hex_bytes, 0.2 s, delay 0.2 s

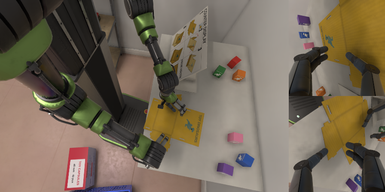R 95 789 85, 39 79 48, 50 -62 61, 44, tips 0 -31 145, 12 30 147, -12 30 147. L 199 793 251, 55 70 -47, -53 72 45, 44, tips 0 31 145, 12 -30 147, -12 -30 147. Base. Camera 844, 2 92 39, 100 -2 0

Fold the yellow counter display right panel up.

8078017FD800800800A5980080080080080080080080080080283F819800800800A54800800800800800800800800800800800800
